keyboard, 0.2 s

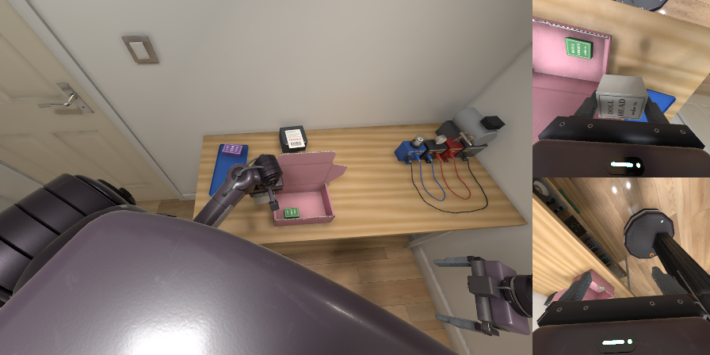R 409 533 23, -32 94 13, -37 0 -93, 110. L -12 652 339, -8 98 18, -98 -4 -19, 74. Head 27 58. Camera 806, 0 85 53, 100 0 0

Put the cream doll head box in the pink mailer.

L> d45 f9 w7 i1 e3 l1 x2
